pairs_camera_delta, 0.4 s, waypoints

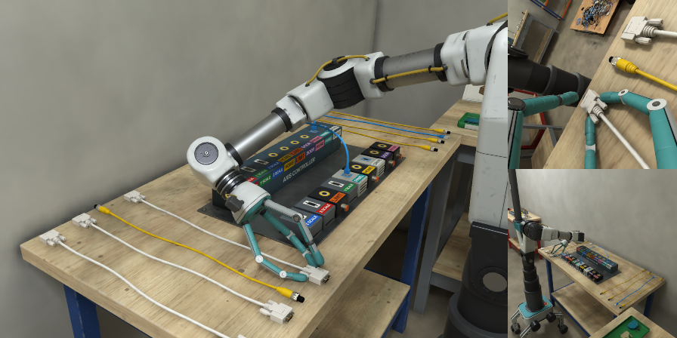R 103 184 844, 67 70 -25, -43 64 64, 36, tips 0 -30 200, 20 7 200, -21 8 200. Base. Camera 532, 0 -91 -41

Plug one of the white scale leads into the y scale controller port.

position x=+0 y=+0 z=+0 rotation rx=+0.0 ry=+0.2 rz=+0.1 grip=-15 index index_x=-13 index_y=+0 index_z=-3 middle middle_x=+13 middle_y=+0 middle_z=-3 | base forward=+0 left=+0 turn_left=+0.0
